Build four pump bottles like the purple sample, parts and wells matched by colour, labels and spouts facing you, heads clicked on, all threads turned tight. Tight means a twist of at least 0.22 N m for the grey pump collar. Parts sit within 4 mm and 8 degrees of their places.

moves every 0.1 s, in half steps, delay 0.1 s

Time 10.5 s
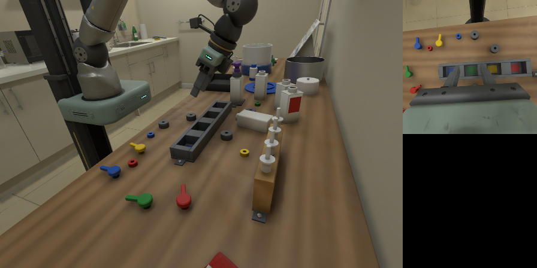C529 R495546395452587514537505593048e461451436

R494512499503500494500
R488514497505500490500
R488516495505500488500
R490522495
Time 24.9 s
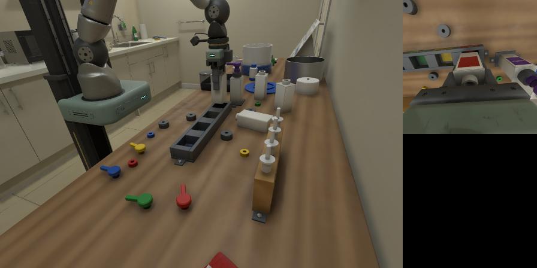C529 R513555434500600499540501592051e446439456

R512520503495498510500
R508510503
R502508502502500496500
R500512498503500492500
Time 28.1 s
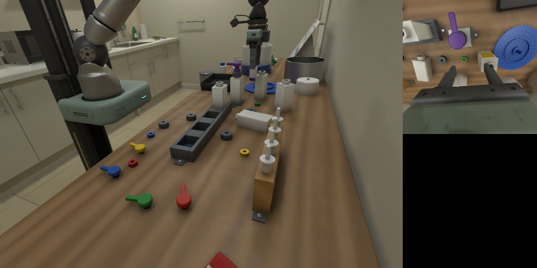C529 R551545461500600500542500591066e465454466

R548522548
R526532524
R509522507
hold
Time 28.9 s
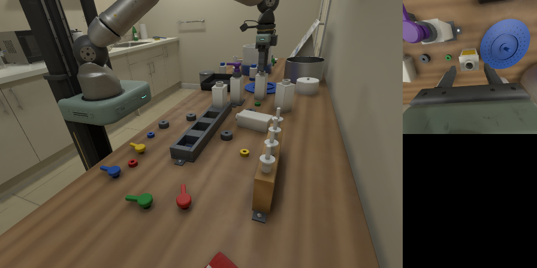C529 R560550471500600500543500590066e473465471

R498548496
R500558498
R500554500500500500490
R500534500
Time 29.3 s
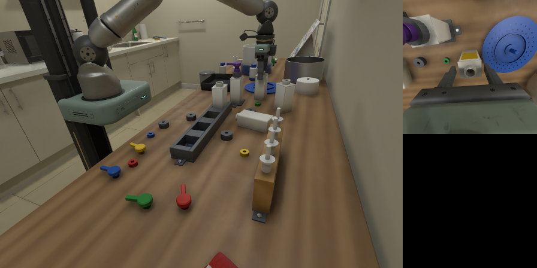C529 R560560470500600500544500590066e475468471

hold
hold
R500500502500500500491
hold
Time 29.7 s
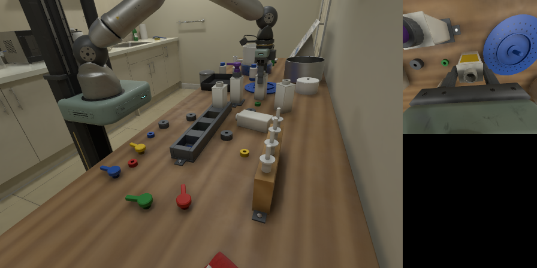C529 R560563470500600500544500590051e476470471

hold
hold
R497482486500500500496
R491464467e487478491
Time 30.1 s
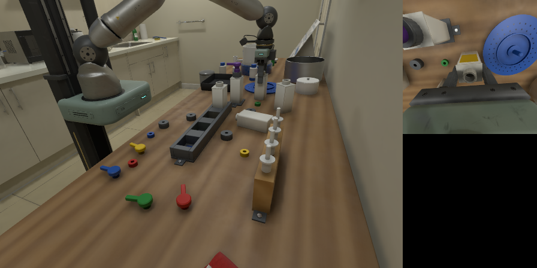C529 R560561469499600500544500590051e476469471

R482462429
R471474400500498504500
R464478383498498504500
R457480381498498504500
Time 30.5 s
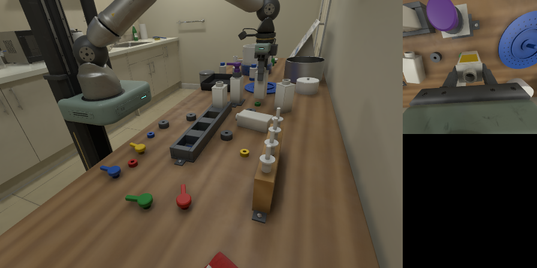C529 R554555449498600500543501590051e472462462

R448480386498498504500
R438482391498498504500
R423480402498498504500
R410480414498498504500
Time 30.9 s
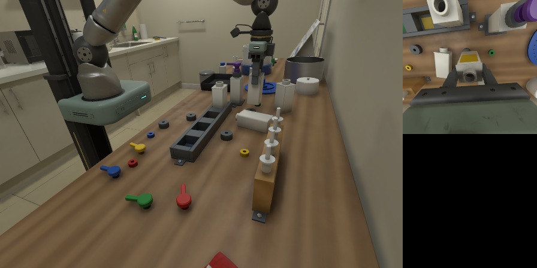C529 R542551428496600499541503591051e468456454

R396480433498498504500
R387480452498500504500
R385482472498500504500
R394490485498498504500e434456508
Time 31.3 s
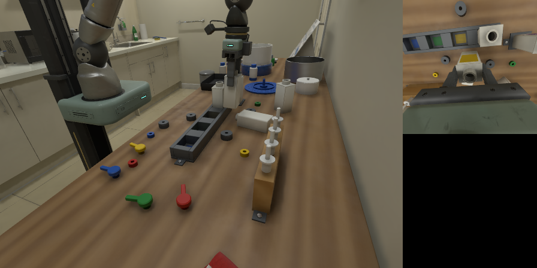C529 R516546414493600498540505591051e450441449

R427508494498498504500
R462526501
R486522501
hold
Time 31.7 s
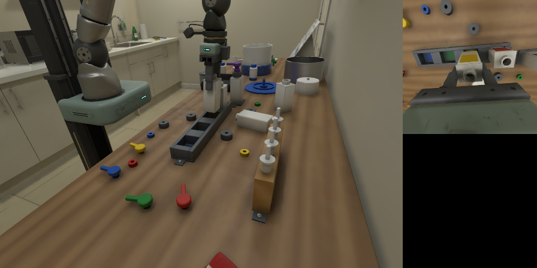C529 R505550413491600497539506592051e445438450

hold
hold
R500514504
R503524506
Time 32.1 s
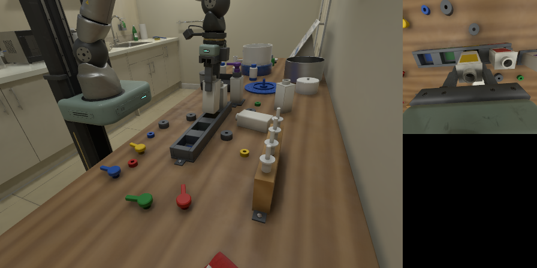C529 R505550413492600497539506592051e445438450

R506520503
R506510503
R502506502502500496500
R498510498501500492500
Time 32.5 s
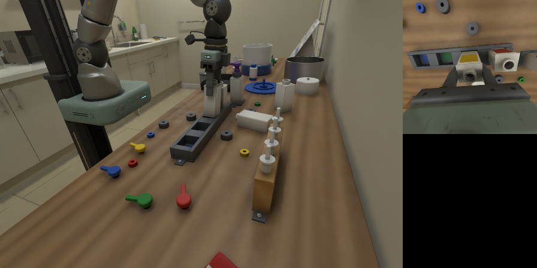C529 R506554414491600497539506592051e448440450

R494514497503500488500
R490516495505500488500
R492520495
R498526498
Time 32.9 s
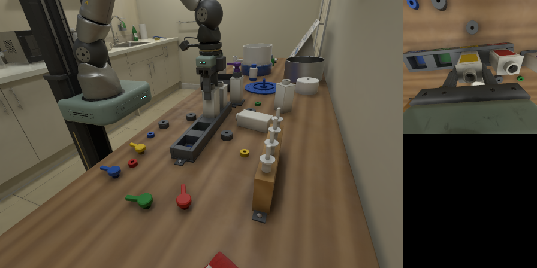C529 R504557414500600500539500592051e446439448

R500524500
R500514500
hold
hold
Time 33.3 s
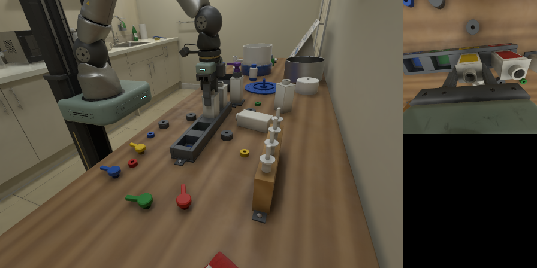C529 R504561414499600500539500592051e448440447

R500502500500500500513
hold
hold
hold
